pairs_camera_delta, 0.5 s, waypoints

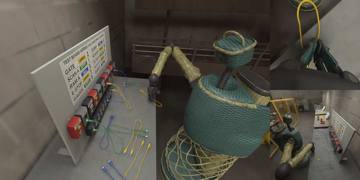R 157 93 1276, -2 81 58, -90 24 -37, 4. Base. Camera 831, 2 -81 -58

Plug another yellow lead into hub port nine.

position x=-16 y=+11 z=-23 rotation rx=-0.2 ry=+1.2 rz=+0.9 grip=-4 | base forward=+0 left=+0 turn_left=+0.0
